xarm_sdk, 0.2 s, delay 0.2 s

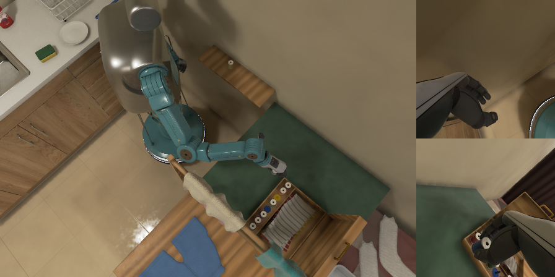R 463 -621 949, 6 -4 -100, 75 -65 7, 20, tips 14 27 125, 21 63 125, 4 62 126. L 163 293 513, -26 -21 -94, -72 -60 34, 30, tips 15 -24 124, 21 -69 125, 4 -69 125. Base. Camera 161 -876 2226, 4 35 -94, 97 -25 -6
right.set_servo_cartesian([462.7, -620.9, 949.4, 175.9, -0.2, 49.2])
right.set_gripper_position(179)
right.move_thumb(14.3, 27.4, 124.6)
right.move_index(21.0, 62.7, 124.7)
right.move_middle(3.8, 62.5, 126.0)
left.set_servo_cartesian([162.7, 293.3, 512.5, 160.3, 0.4, -50.3])
left.set_gripper_position(264)
left.move_thumb(15.1, -24.4, 124.1)
left.move_index(20.9, -69.3, 125.5)
left.move_middle(3.7, -69.2, 125.4)
base.move(0.0, 0.0, 0.0)

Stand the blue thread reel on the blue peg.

right.set_servo_cartesian([438.7, -677.1, 938.7, 175.7, 0.0, 39.4])
right.set_gripper_position(46)
right.move_thumb(14.4, 34.5, 123.3)
right.move_index(20.8, 59.0, 123.7)
right.move_middle(4.3, 59.3, 125.0)
left.set_servo_cartesian([162.6, 293.4, 512.7, 160.3, 0.4, -50.3])
left.set_gripper_position(265)
left.move_thumb(15.2, -24.2, 124.1)
base.move(-0.1, -0.1, 0.0)
